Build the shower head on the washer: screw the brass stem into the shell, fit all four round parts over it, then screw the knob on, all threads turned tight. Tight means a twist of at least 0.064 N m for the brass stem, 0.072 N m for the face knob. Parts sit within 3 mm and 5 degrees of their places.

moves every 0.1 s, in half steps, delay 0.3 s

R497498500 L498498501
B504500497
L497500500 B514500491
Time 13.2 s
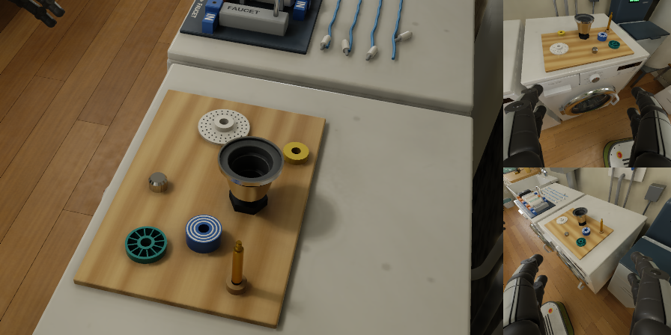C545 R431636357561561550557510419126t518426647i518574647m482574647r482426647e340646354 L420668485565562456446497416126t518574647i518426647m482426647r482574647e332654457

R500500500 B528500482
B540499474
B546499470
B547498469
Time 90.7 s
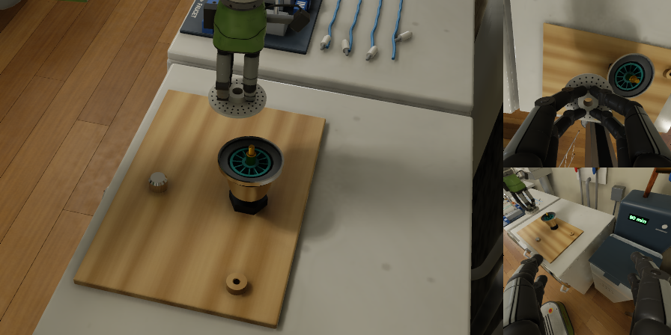C545 R447636326567562541545510411126t518426647i518574647m482574647r482426647e355646336 L507663450500600500494500400002t519510645i518492645m482492645r482512645e431613448

L513508437
L508506457
L504502473499500498500
L500500487
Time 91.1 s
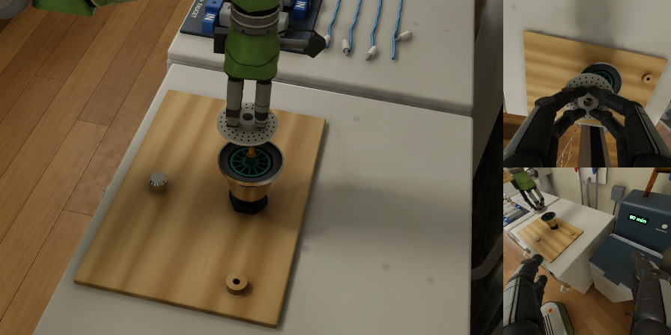C545 R447636326567562541545510411126t518426647i518574647m482574647r482426647e355646336 L511664435499600501494500400002t519510645i518492645m482492645r482512645e435612441

hold
hold
hold
L497500500
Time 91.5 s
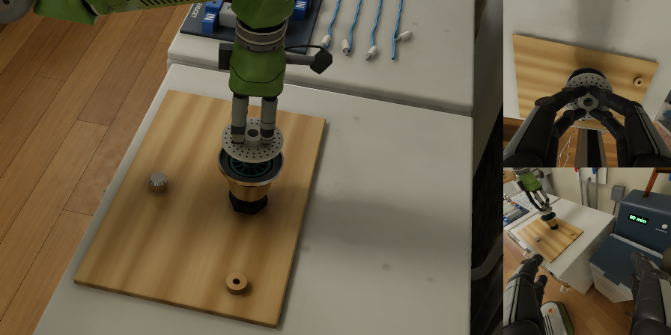C545 R447636326567561541545510411126t518426647i518574647m482574647r482426647e355646336 L512664431500600500494500400002t519510645i518492645m482492645r482512645e436612439

L497502500
L497506503
L497510503
L496516501
L497520500
L497522500
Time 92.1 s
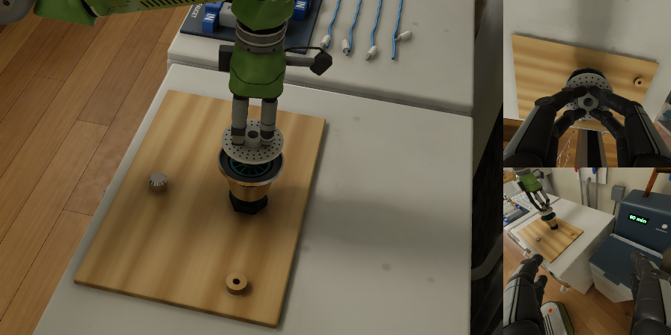C545 R447636326567561541545510411126t518426647i518574647m482574647r482426647e355646336 L512666432500600500494500400002t519510645i518492645m482492645r482512645e436613440

L497520500
L496518501
L496518501i500513494m500512495
L497512500t499496498i500507496m500506497r500491496
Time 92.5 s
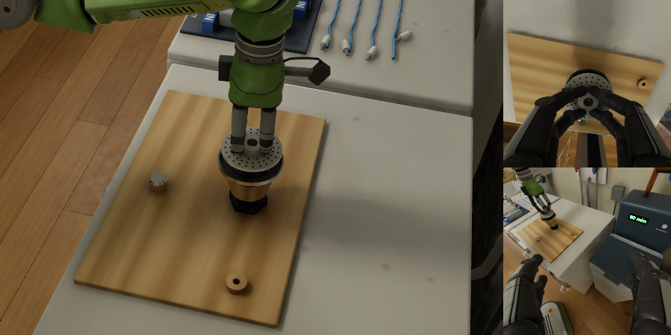C545 R447636326567561541545510411126t518426647i518574647m482574647r482426647e355646336 L512670432500600500494500400002t519510645i518492645m482492645r482512645e435615440

L497506500t499504500i500496500m500496500r500501500
L497502500t499510501i500488501m500488501r500508501
Lt499510501i500487501m500488501r500509501
L497498500t500509501i500488501m500489501r500510501
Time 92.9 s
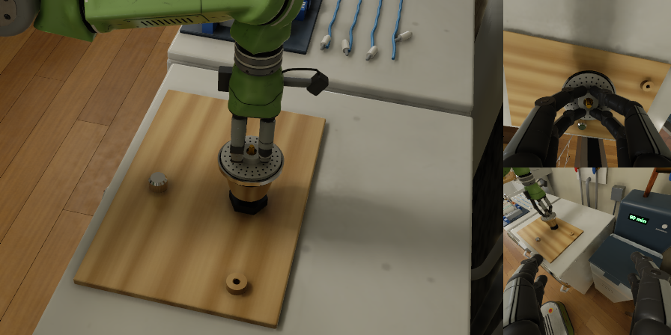C545 R447636326567561541545510411126t518426647i518574647m482574647r482426647e355646336 L512674432500600500494500400003t519510645i518492645m482492645r482512645e435617440

Lt500506501i500492501m500496501r500508501
Lt500502501i500495501
Lt500499500i500499500m500501500r500501500
Lt500494498i500508498m500507498r500491498
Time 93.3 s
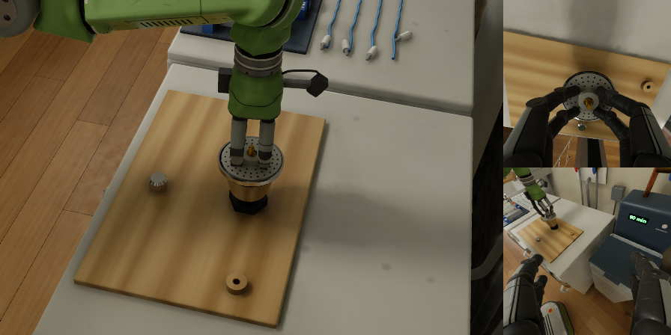C545 R447636326567561541545510411126t518426647i518574647m482574647r482426647e355646336 L512674432500600500494500400025t518521646i518480646m482480646r482519646e435617440

Lt500490496i500515495m500513495r500484495
Lt500489496i500517494m500515494r500482494
Lt500503502i500496502m500495502r500505502
Lt500507503i500490504m500489504r500511504
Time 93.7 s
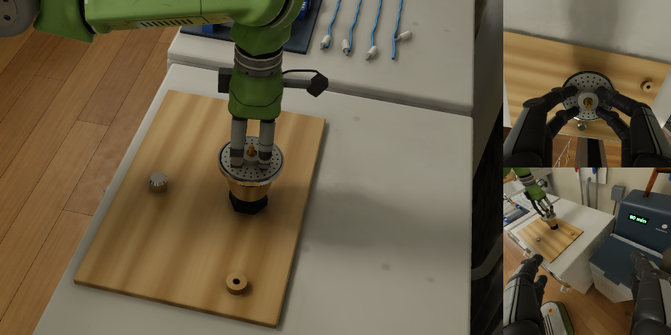C545 R447636326567561541545510411126t518426647i518574647m482574647r482426647e355646336 L512674432500600500494500400019t518518645i518483645m482484645r482516645e435617440

L497490500t500508503i500488504m500487505r500512504
L497482500t500505502i500495502m500495502r500508502
L496470498t500501500i500499500m500499500r500503500
L492460499t500499499i500502499m500503499r500498499
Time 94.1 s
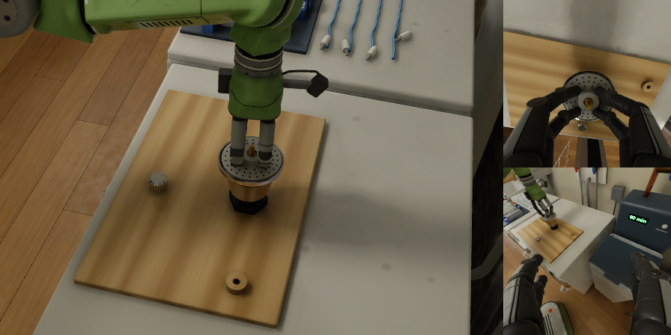C545 R447636326567561541545510411126t518426647i518574647m482574647r482426647e355646336 L512674432500600500494500400025t518521646i518480646m482480646r482520647e435617440

L478462502500502500500t500498499m500502499
L461470506500504500500t500499500i500501500m500501500
L438488510500504500500e451520507
L419506513500504500500e434534508
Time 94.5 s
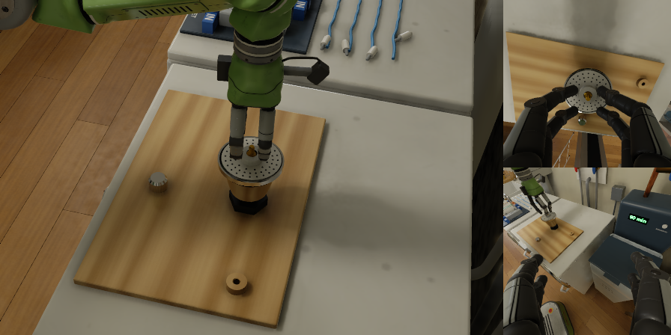C545 R447636326567562541545510411126t518426647i518574647m482574647r482426647e355646336 L511668432500600500494500400026t518521646i518479646m482479647r482522647e435614440

L411524515501504502500e424542509
L411538515501504502500e424544509
Re503500497 L419554513500504503500e430550509
L432562509
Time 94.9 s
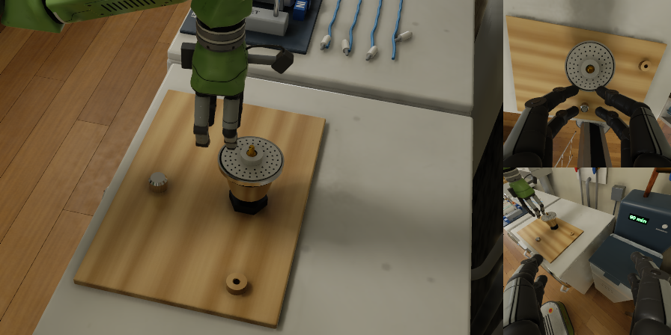C545 R447636326567561541546510412126t518426647i518574647m482574647r482426647e355646336 L498667434501600500490500400025t518521647i518479647m482480647r482521646e424618441

L447566508500502503500
L460560508500502500500
L468546506500502500500
L480528504
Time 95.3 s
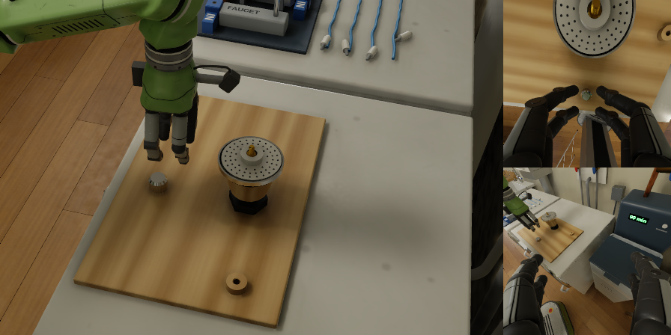C545 R447636326567561541546510411126t518426647i518574647m482574647r482426647e355646336 L483678436500600500488500401025t518521647i518479647m482480647r482521646e408628443

L488512502
L496504501
hold
hold
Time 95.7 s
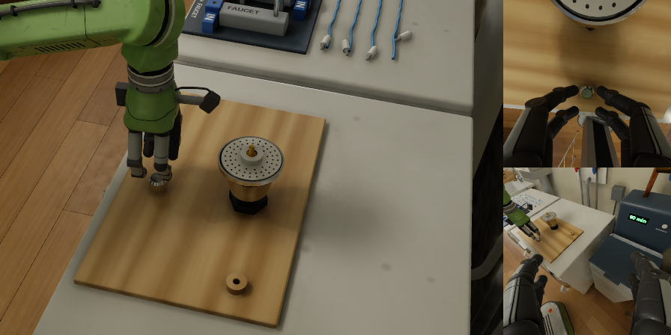C545 R447636326567561541545510411126t518426647i518574647m482574647r482426647e355646336 L478687437501600500487500401025t518521647i518479647m482480647r482521646e401634443

Re495490504 L497504500
L498510501
L498520501500502500500
L498530501
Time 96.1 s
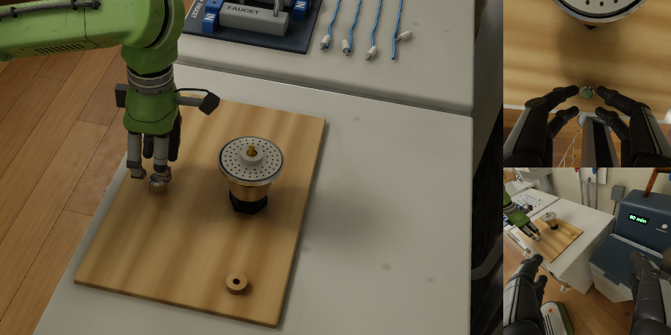C545 R447636326567561541545510411126t518426647i518574647m482574647r482426647e355646336 L478687437500600500487500401025t518521647i518479647m482480647r482521646e401634443

L500530500
L500528500500500500500t500497500i500503500m500503500r500498500
L497520500t500495500i500505500m500505500r500496500
L496510501t500495500i500505500m500505500r500496500
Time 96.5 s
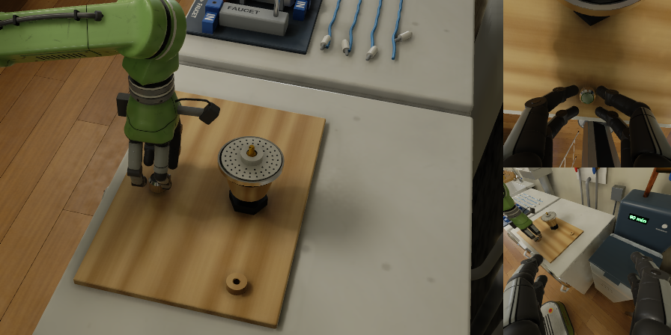C545 R447636326567561541545510411126t518426647i518574647m482574647r482426647e354645336 L478693437500600500486500401025t518521647i518479647m482480647r482521646e401636443

L497502500t500495500i500505500m500505500r500496500
Lt500495500i500505500m500505500r500496500
Lt500495500i500505500m500505500r500496500
Lt500496500i500505500m500504500r500496500
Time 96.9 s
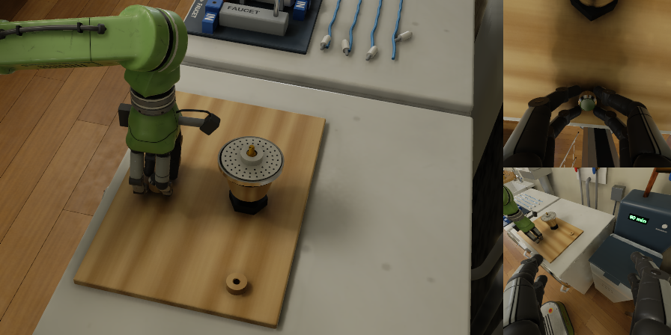C545 R447636326567561541545510411126t518426647i518574647m482574647r482426647e354645336 L478696437500600500486500401015t518515647i518484647m482485647r482517646e401637443

Li500503500m500503500r500495500
Li500502499m500502499r500499499
L498492501t500495498i500507497m500508497r500494498
L500484500t500491496i500513494m500513494r500489495
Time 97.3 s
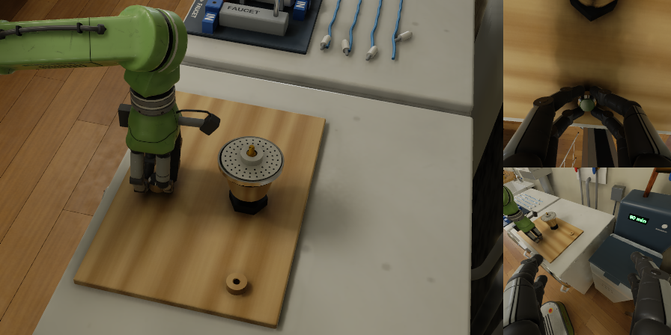C545 R447636326567561541545510411126t518426647i518574647m482574647r482426647e354645336 L478696437500600500486500401004t518510647i518490647m482489647r482513646e401637443

L506468498500496500500t500490495i500513494m500514494r500487494
L513452497500492500500i500511495r500489495
L523434496500486500500t500493497i500509496m500510496r500491497
L532420494500480500500m500508496r500492497
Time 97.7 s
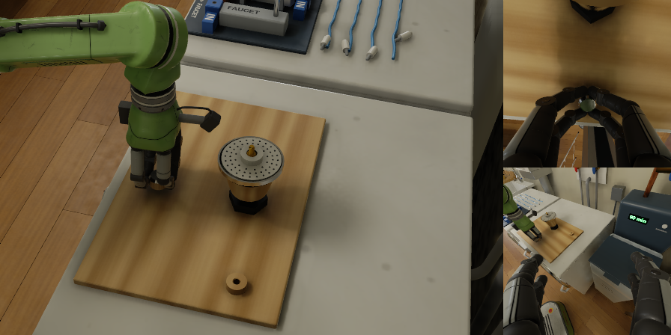C545 R447636326567561541545510411126t518426647i518574647m482574647r482426647e354645336 L478694437500600500487500401000t519507646i518494645m482494645r482509645e401636443

L539412494501476502500
L542412494501474502500t499494498i500508497m500507497r500493497
L548420492500472500500t499495498i500506498m500506498r500494498
L552434491499472498500t499496498i500505498m500505498r500495498
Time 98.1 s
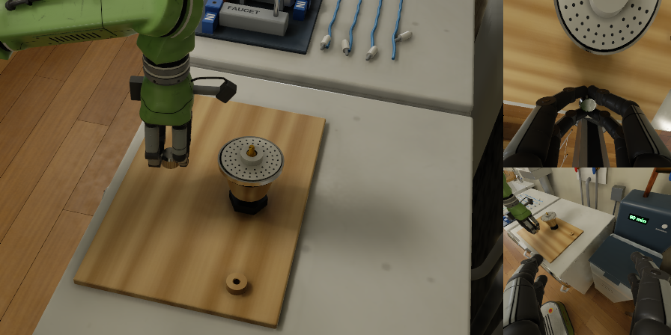C545 R447636326567561541545510411126t518426647i518574647m482574647r482426647e354645336 L485678436499600500500500400000t519507645i518494645m482495645r482508645e409626443

L561456488500472500500t499497499i500504499m500503499r500497499e565460490
Re503500497 L569476489502472499500t500498499i500502499m500502499r500499499e572472489
L571496488502476499500t500499500i500501500m500501500r500501500
L565506487500482497500i500501500m500500499
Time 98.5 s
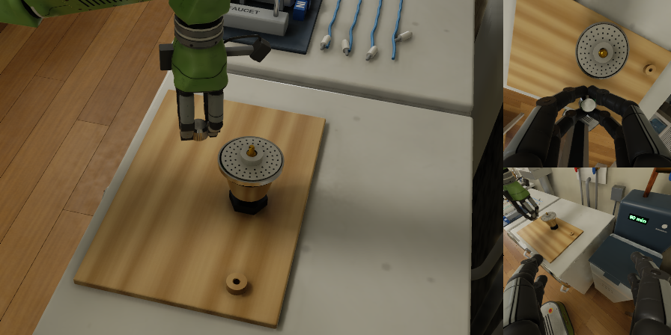C545 R447636326567561541545510411126t518426647i518574647m482574647r482426647e355645336 L497664434499600500521500402000t519507646i518494645m482494645r482508645e421614441

L546510490500490497500t499500500i500500501m500499500
L529506494500494497500r500501501
L510502497
Li500499500
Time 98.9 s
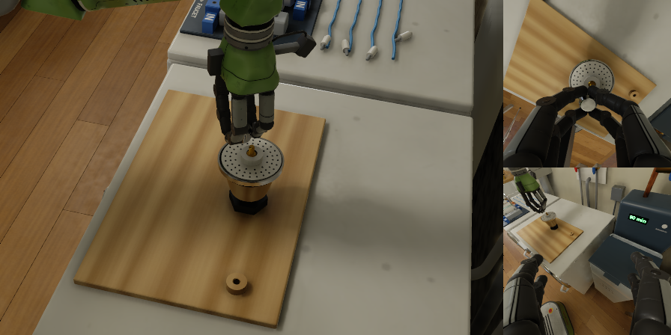C545 R447636326567562541545510411126t518426647i518574647m482574647r482426647e355645336 L511665432499600501534501406000t519508646i518493646m482493645r482510645e434609439

hold
Lt500500499m500500501
L497498500499500498500t500501500
hold
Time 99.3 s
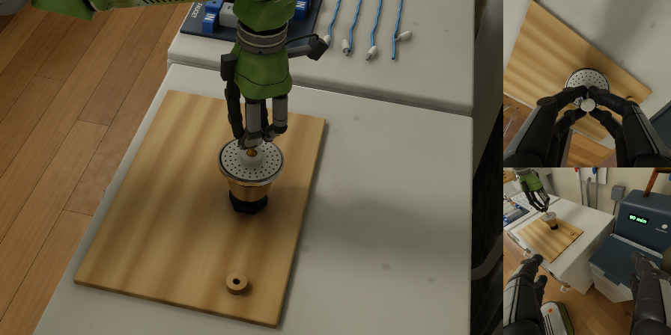C545 R447636326567561541545510411126t518426647i518574647m482574647r482426647e354645336 L512665431499600501535501406000t518508646i518492646m482492646r482511646e436609439

L497500500t500498500i500502499m500503498r500498499
L497502500i500503499m500504498r500497499
L497506500i500502499
L497508500m500501499r500499499
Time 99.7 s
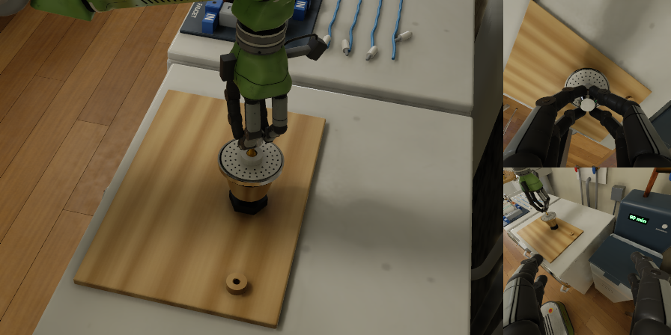C545 R447636326567561541545510411126t518426647i518574647m482574647r482426647e355645336 L512665431500600500535500406002t519509646i518492646m482492647r482511646e435609439

L496512501i500501500m500501500
L496514501499500498500t500499500i500499500
L496514501m500501500r500500501
L497510500
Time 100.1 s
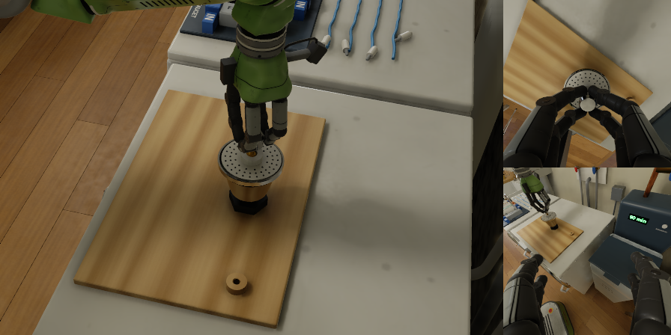C545 R447636326567561541545510411126t518426647i518574647m482574647r482426647e355645336 L512667431500600500535500406000t519508647i518492646m482493646r482510646e435611439

L497508500t499500500m500500499
L497504500i500501500m500499500
L497504500500526500500
L497502500500572500500m500500501
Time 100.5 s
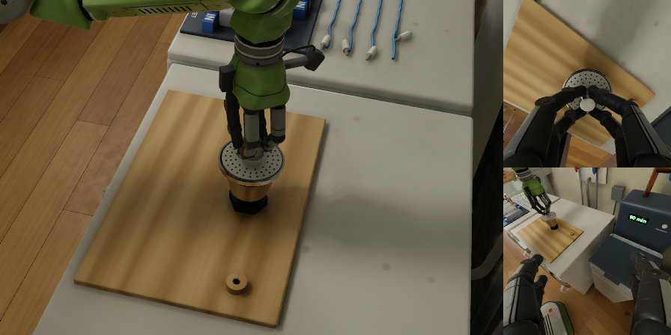C545 R447636326567561541545510411126t518426647i518574647m482574647r482426647e355645336 L512670431500600499535499406001t519508647i518491646m482492646r482511647e435612440

L498500501500608500500r500501500
L497500500500620500500
L497498500500620500500
L499498498500620497500
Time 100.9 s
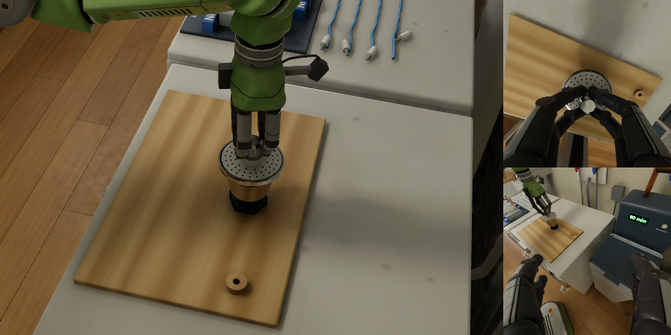C545 R447636326567561541545510411126t518426647i518574647m482574647r482426647e355645336 L512671431500600499492499400001t518508647i518491646m482492646r482511647e435614440

L499498498499622498500
L497498500500622500500
L497498500500620500500
L497498500502622499500
